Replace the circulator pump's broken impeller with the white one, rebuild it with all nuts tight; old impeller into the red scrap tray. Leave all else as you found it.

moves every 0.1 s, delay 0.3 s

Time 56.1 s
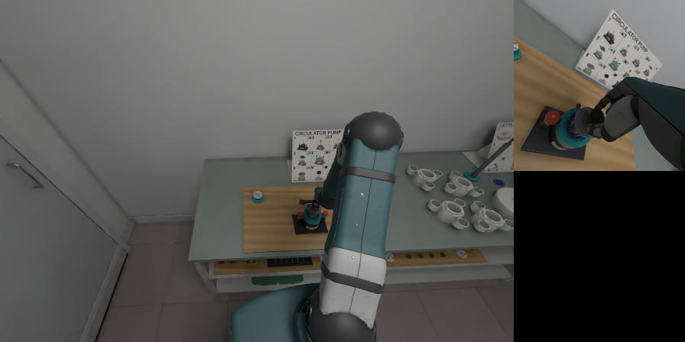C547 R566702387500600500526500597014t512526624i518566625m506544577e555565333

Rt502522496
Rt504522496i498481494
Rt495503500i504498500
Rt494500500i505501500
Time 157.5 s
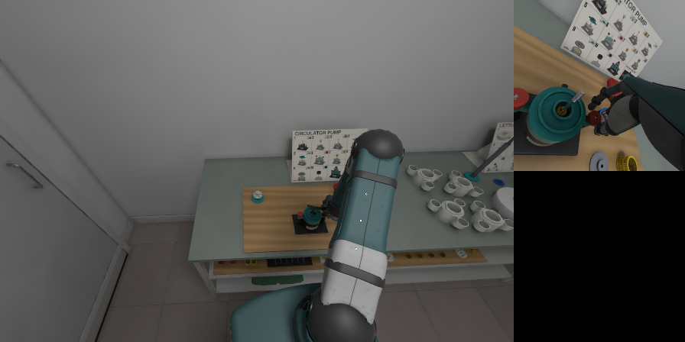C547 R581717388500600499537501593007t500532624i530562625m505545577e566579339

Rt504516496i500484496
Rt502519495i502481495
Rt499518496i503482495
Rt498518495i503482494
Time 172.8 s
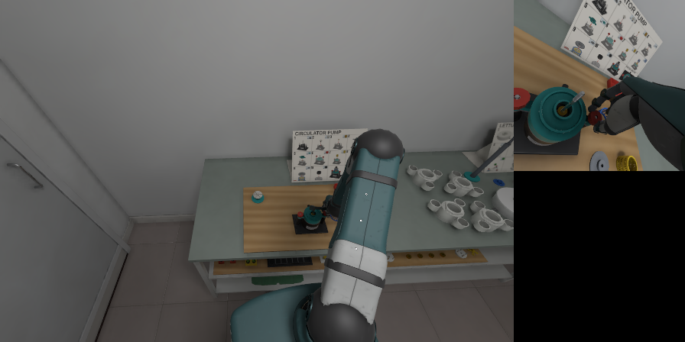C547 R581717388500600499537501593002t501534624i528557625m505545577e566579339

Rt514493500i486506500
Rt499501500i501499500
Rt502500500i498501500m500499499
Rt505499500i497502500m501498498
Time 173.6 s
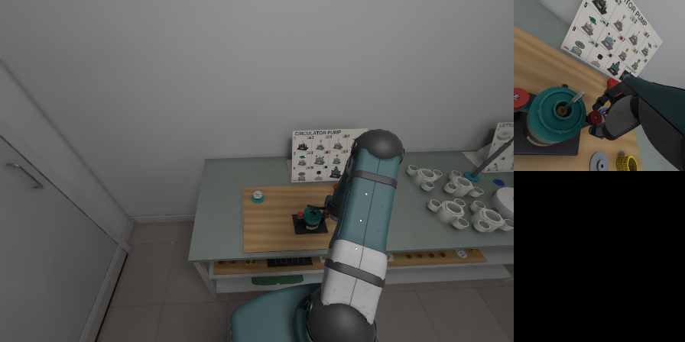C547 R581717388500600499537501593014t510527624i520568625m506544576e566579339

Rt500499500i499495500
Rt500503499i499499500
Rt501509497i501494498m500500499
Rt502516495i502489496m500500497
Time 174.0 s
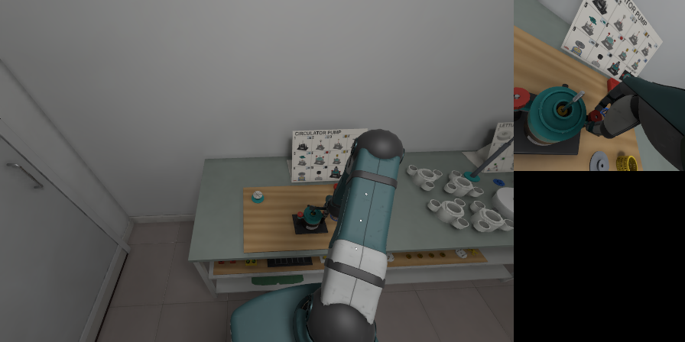C547 R581717388500600499537501593011t515529625i515567626m506544574e566579339

Rt502519494i503486495
Rt502517495i502486496m500500497
Rm500500497
Rm500500497
Rm500500497
hold
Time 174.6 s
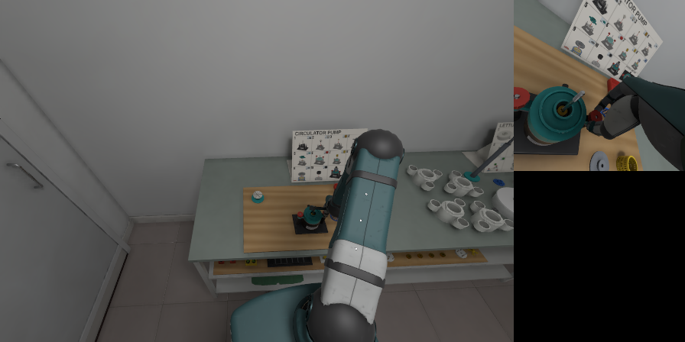C547 R581717388500600499537501593009t515530624i516565625m506544571e566579339

Rt501509498i501492498m500500502
Rt500496500i500504500m500500504
Rt500495500i500505500m500500505
hold
Rt501498500i499502500m500501503
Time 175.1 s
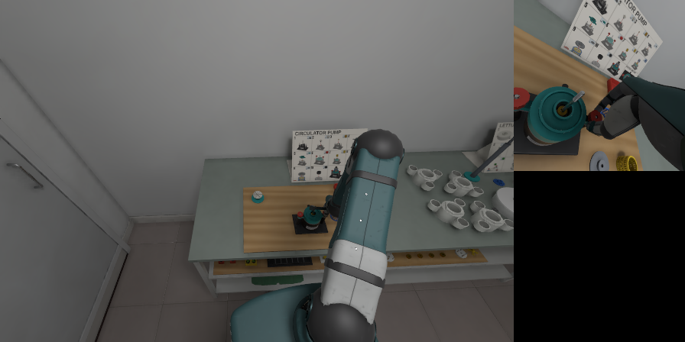C547 R581717388500600499537501593010t515530624i516565625m506544568e566579339

Rt502500500
Rt502501500i499499500m500501502
Rt501507499i500493499
Rt501516497i502485497m500500502
Rt501520495i503480495
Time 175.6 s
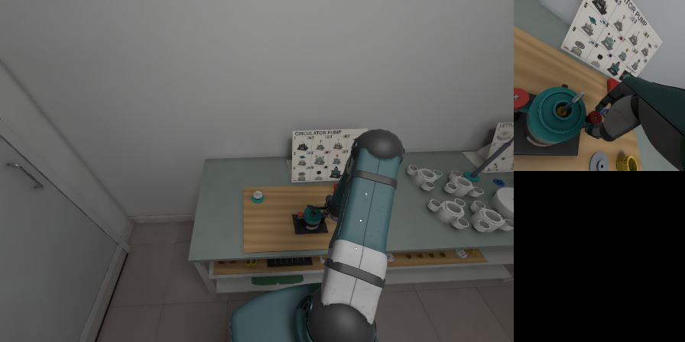C547 R581717388500600499537500593017t516525624i515569625m506544574e566579339

Rt497518495i503482495
Rt496518495
Ri503482494
Rt497520495i504482494
Rt498521495i505482494
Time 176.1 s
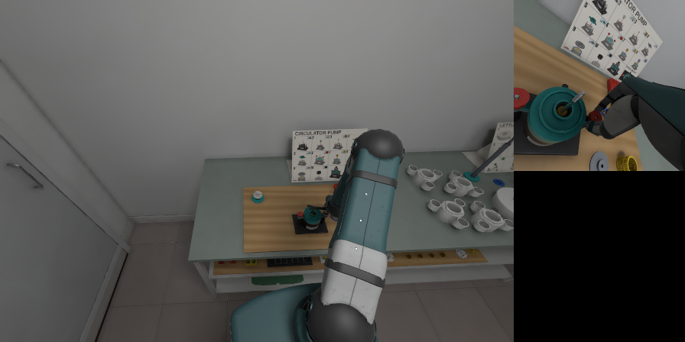C547 R581717388500600499537500593010t516530624i516564625m507544576e566579339

Rt499522495
Rt501523495i502481494
Ri499481494
Rt504522496i498482494m500500501
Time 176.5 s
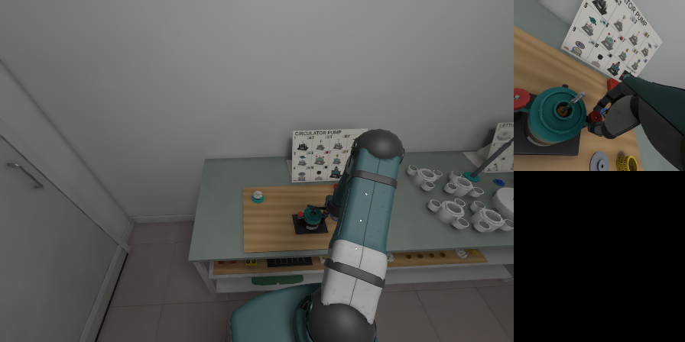C547 R581717388500600499537501593009t510530625i520563625m507545576e566579339

Rt496503500i503499500
Rt495501500i505502500
Rt495499499i504504500
Rt500497499i500506500
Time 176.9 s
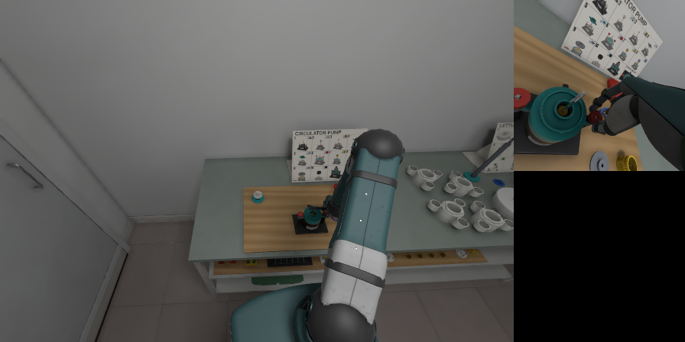C547 R581717388500600499537501593003t504534625i527558625m507545576e566579339

Rt508493499i493508500
Rt515492500i486508500
Rt516494500i486505500
Rt510501499i491498499
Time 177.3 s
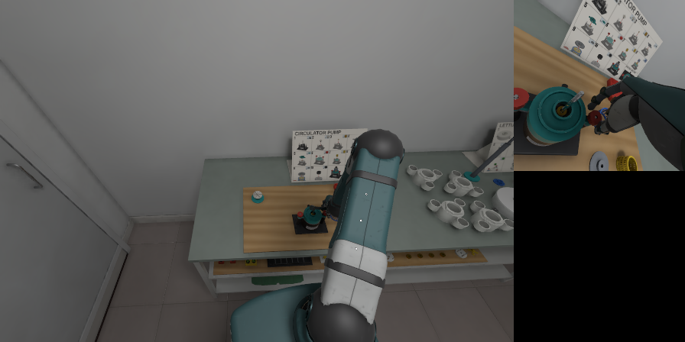C547 R581717388500600499537501593005t498534624i531561625m507544577e566579339

Rt505511498i498488498
Rt502518496i502481496
Rt498519495i503482495
Rt497518495
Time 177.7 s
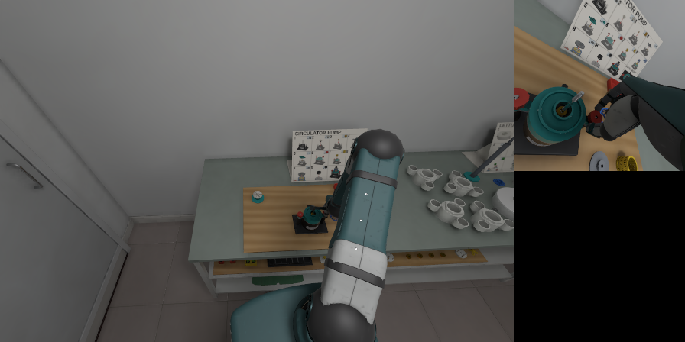C547 R581717388500600499537501593015t515527624i516568625m507544577e566579339

Ri503483494
Rt498519495i503482494
Rt500520495i503482494
Rt501521495i503482494
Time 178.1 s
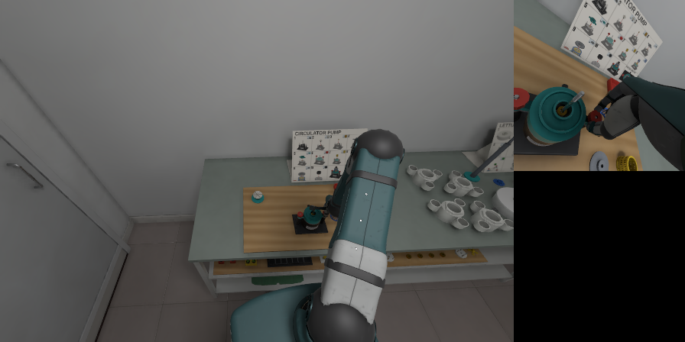C547 R581717388500600499537500593010t514530624i517564625m507545577e566579339

Rt503522495i502482494
Rt504522496i500482494
Rt506521496i498482494
Rt498503500i503499500
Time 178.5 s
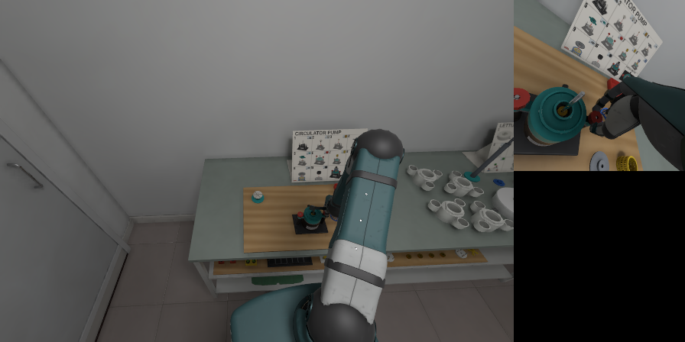C547 R581717388500600499537501593008t507531624i521562625m507545577e566579339

Rt496501500i504501500
Rt496499500i505504500
Rt499498500i502505500
Rt506494500i496507500
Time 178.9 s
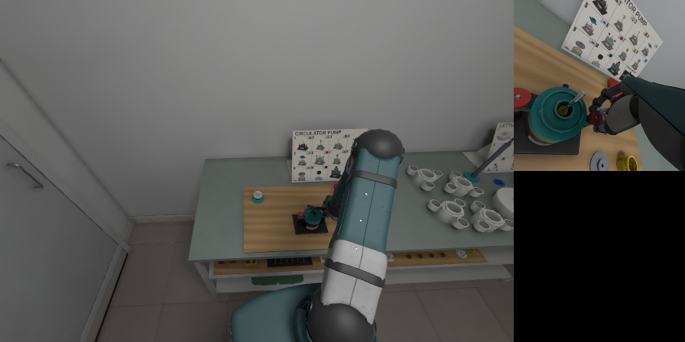C547 R581717388500600499537501593001t501535624i528558625m507545577e566579339

Rt513492500i488508500
Rt516493500i485506500
Rt512498499i488501500
Rt507507498i495492499
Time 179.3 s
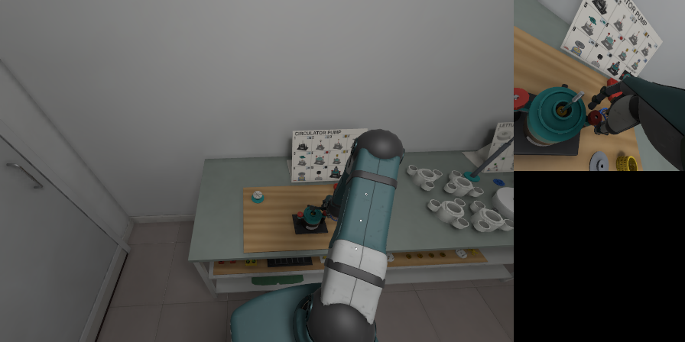C547 R581717388500600499537501593006t500533624i530563625m507545577e566579339

Rt503516497i501484497
Rt502519495i503481495
Rt497518495
Ri503482494
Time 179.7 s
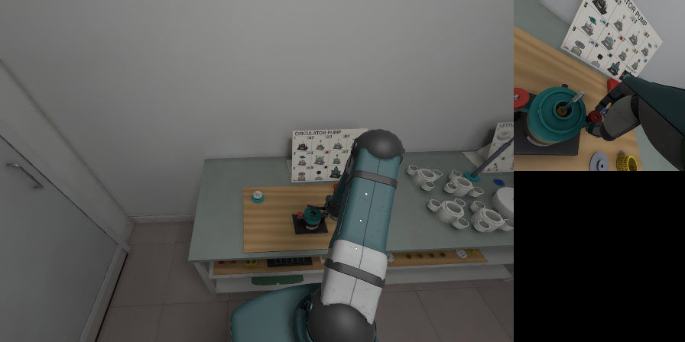C547 R581717388500600499537501593013t516528624i515567625m507545577e566579339

Rt497518495
Rt498519495i503482494
Ri503482494
Rt498520494
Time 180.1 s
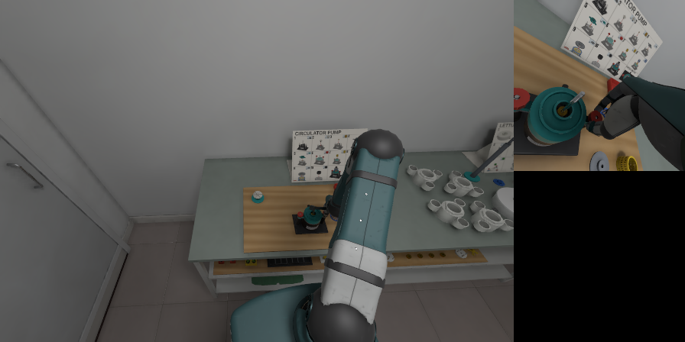C547 R581717388500600499537501593010t514530624i516564625m507545577e566579339

hold
Rt498521494i501482493
hold
Rt491501500i504500500
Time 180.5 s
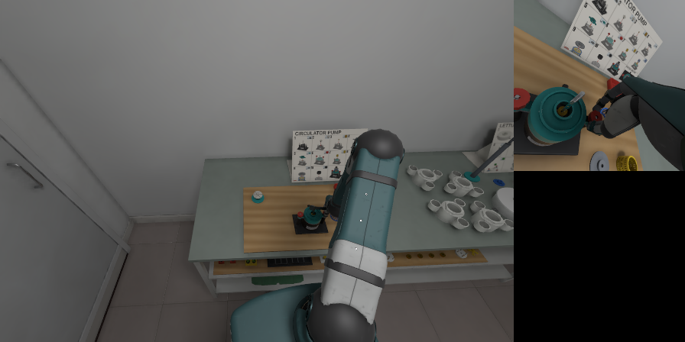C547 R581717388500600499537501593009t514530625i520563625m507545577e566579339

Rt490498499i504503500
Ri503504500
Rt499497499i499504500
Rt506496500i493504500
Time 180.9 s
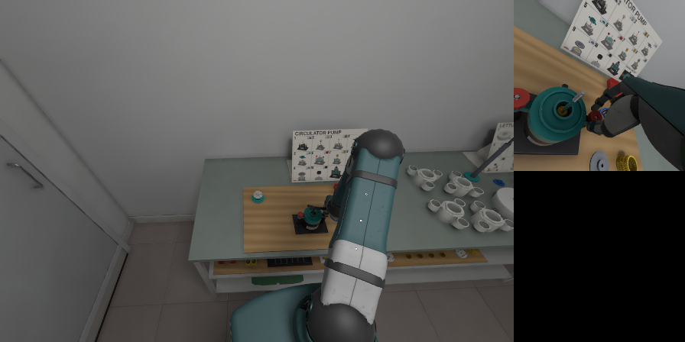C547 R581717388500600499537501593010t511529625i524563625m507545577e566579339

Rt511497500i490503500
Rt510499500i491501500
Rt506505499i496495499
Rt503514497i500486497
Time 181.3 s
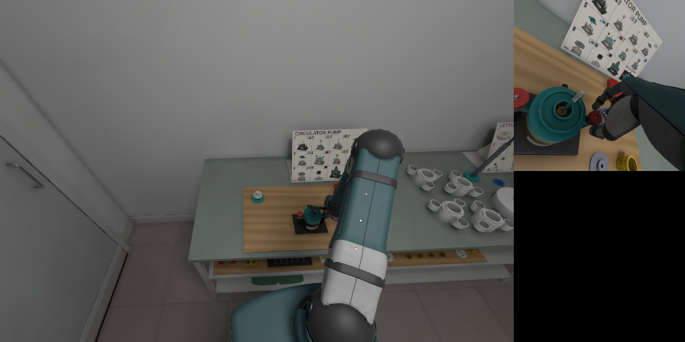C547 R581717388500600499537501593015t508526624i522568625m507545577e566579339

Rt501519495i502481495
Rt497518495i503482495
hold
hold
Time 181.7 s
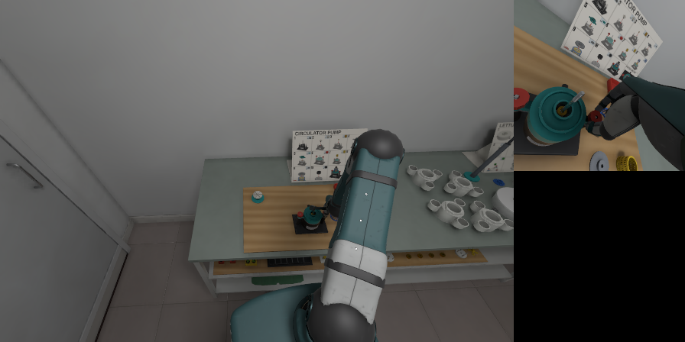C547 R581717388500600499537501593010t516530624i515565625m507545577e566579339

Rt498518495i503483494
hold
Rt498519495i503482494
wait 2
Rt497519494
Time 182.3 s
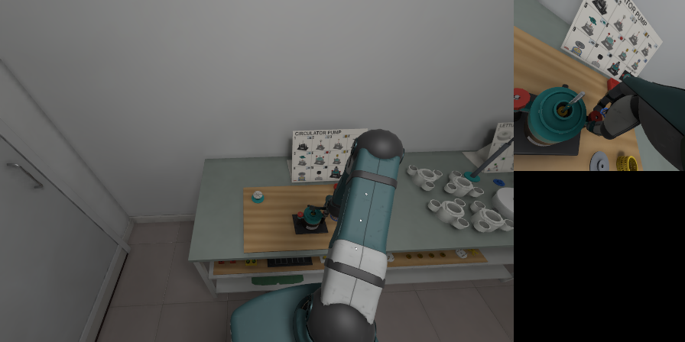C547 R581717388500600499537501593009t515530624i518564625m507545577e566579339

Rt495500500i501501500
Rt494498500i502504500
Rt493497500i502505500
Rt497498499i500504500
Rt503497499i497503500
Rt506498500i494502500
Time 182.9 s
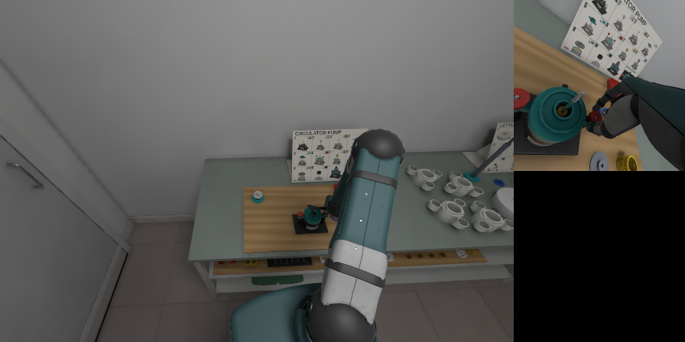C547 R581717388500600499537501593011t512528625i521565625m507545577e566579339

Rt507498500i493501500
Rt505503500i496497500
Rt503511498i500489498
Rt501518496i502482496
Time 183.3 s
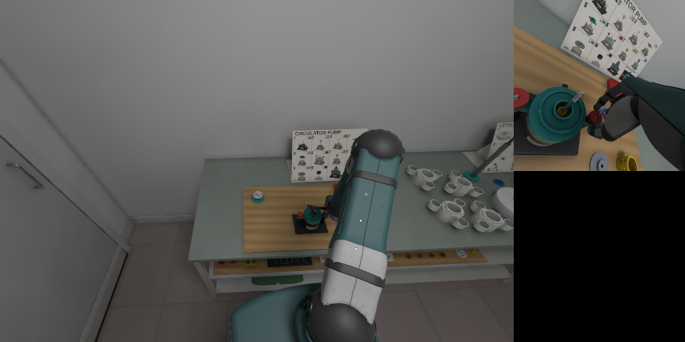C547 R581717388500600499537501593016t512526624i519569625m507545577e566579339

Rt501519495i503481495
Rt497517495
Rt497517495
hold
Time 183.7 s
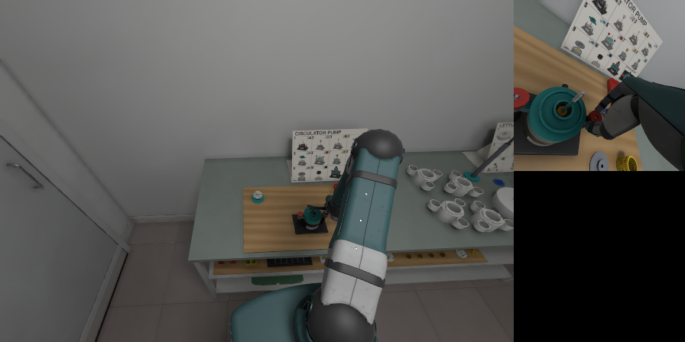C547 R581717388500600499537501593010t516530624i515565625m507545577e566579339

Rt498518495i503483494
hold
hold
Rt498518494
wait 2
Rt497498500i500503500
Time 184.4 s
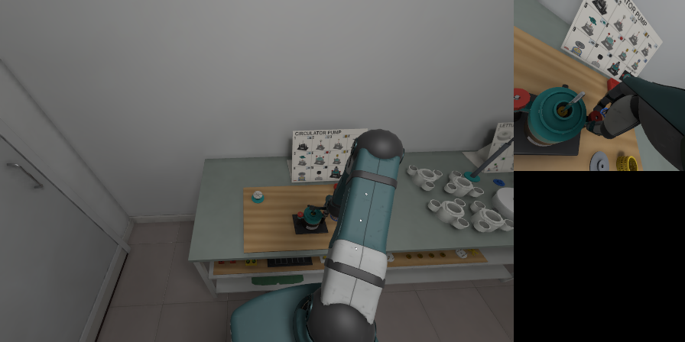C547 R581717388500600499537501593009t515530624i518564625m507545577e566579339

Rt497495500i501505500
hold
Rt500497500i499503500
Rt503499500i497502500
Rt504500500i496501500
Rt503501500i497499500
Rt502507499i500493499
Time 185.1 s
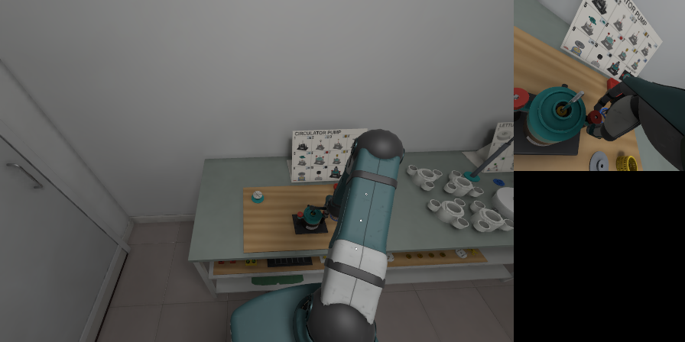C547 R581717388500600499537501593016t512526624i518568625m507545577e566579339

Rt501516497i502485497
Rt501520495i503480495
Rt497518495
hold
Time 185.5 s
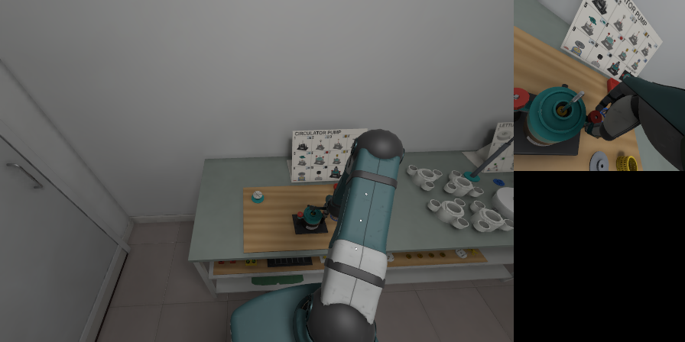C547 R581717388500600499537501593014t516527624i515568625m507545577e566579339

hold
Ri503483494
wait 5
Rt502516495i502486495
Rt501506498i501495498
Rt500497500i500504500
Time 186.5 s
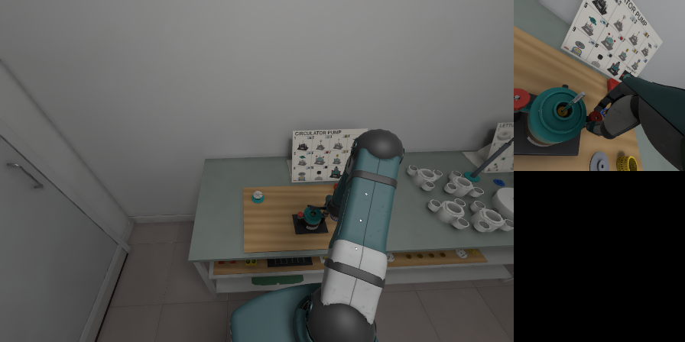C547 R581717388500600499537501593010t515530624i517564625m507545577e566579339

Rt499496500i499505500
hold
Rt499498500
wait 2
Rm500500499
Rt500499500i499500500m500499498
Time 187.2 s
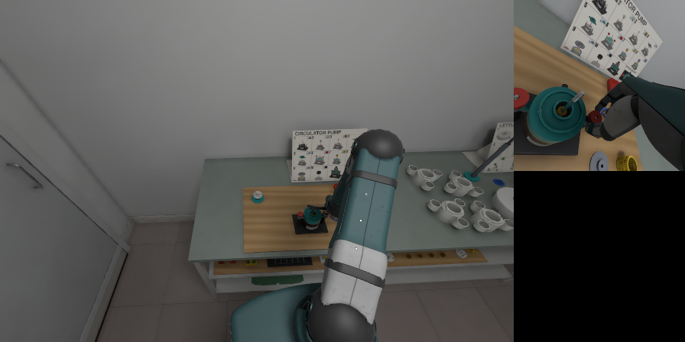C547 R581717388500600499537501593016t515526624i516569625m507545576e566579339

hold
Rt500505500i499497500m500499498
hold
Ri500497500
Rt501500500i500496501
Rt500501499i500501500
Rt501505499i501497499
Rt501510498i501494498m500500497
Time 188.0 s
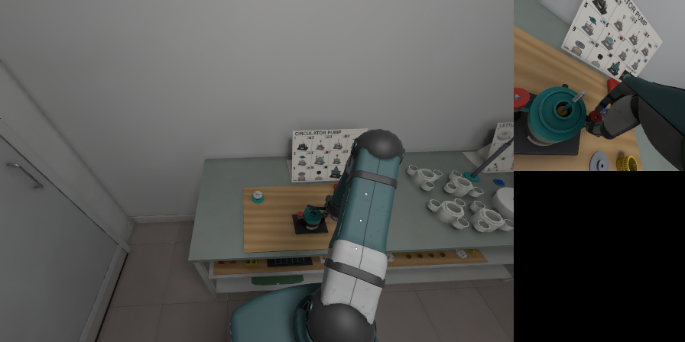C547 R581717388500600499537501593012t515528625i515567625m507543574e566579339

Rt501510498i501492498
Rm500500497
Rt501509497i501492498m500500497
Rm500500497
Rt501510497m500500497
Ri501492498m500500497
R500498500m500500497
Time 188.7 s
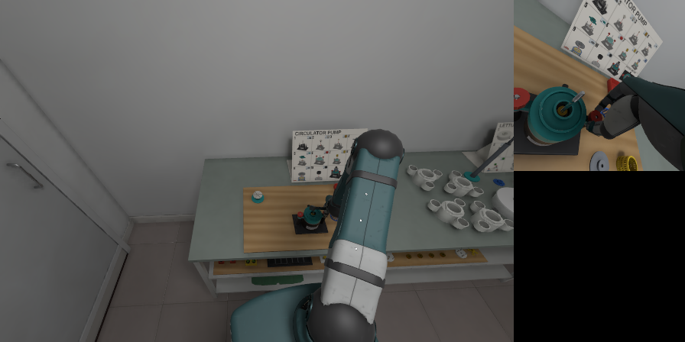C547 R581717388500600499537501593010t515530624i515566625m507544571e566579339

R500496500i501491498m500500497
Rm500500497
hold
hold
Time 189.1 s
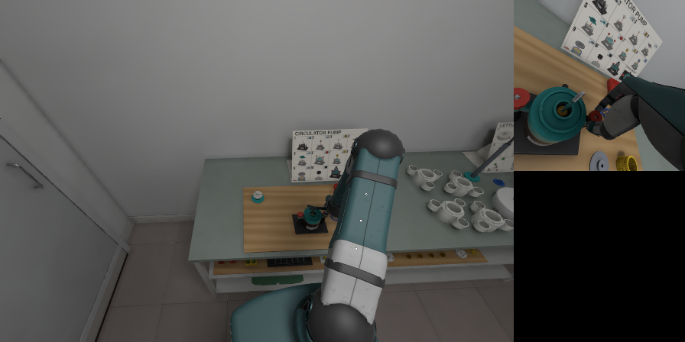C547 R581717388500600499537501593010t515530624i515566625m507544566e566579339

Rm500501499
R500499500
R500495500
R500491500
